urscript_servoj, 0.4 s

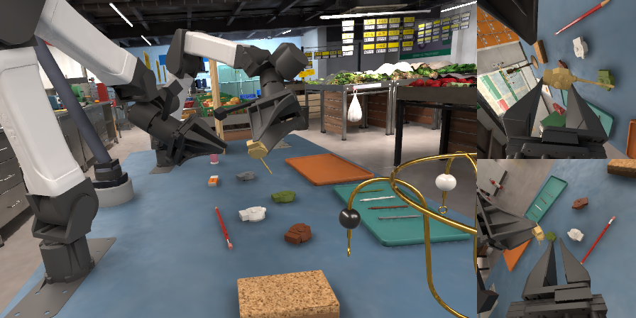R joints 69 -10 132 43 144 -78, 300 -134 149, 81 -16 -56, -44 -80 -41, 13. L joints 37 31 77 34 51 31, 380 -102 139, 0 -80 -61, 36 57 -74, 46. Camera 360 -707 274, -4 96 -26, 100 2 -8
servoj([1.1997, -0.1658, 2.3022, 0.7472, 2.5180, -1.3682]) # right
rq_move(212) # right
servoj([0.6519, 0.5445, 1.3401, 0.5854, 0.8839, 0.5350]) # left
rq_move(98) # left

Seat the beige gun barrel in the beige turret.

servoj([1.0658, -0.0116, 2.0812, 0.7802, 2.4053, -1.1666]) # right
servoj([0.5656, 0.4836, 1.4291, 0.7763, 1.0924, 0.0253]) # left
rq_move(105) # left
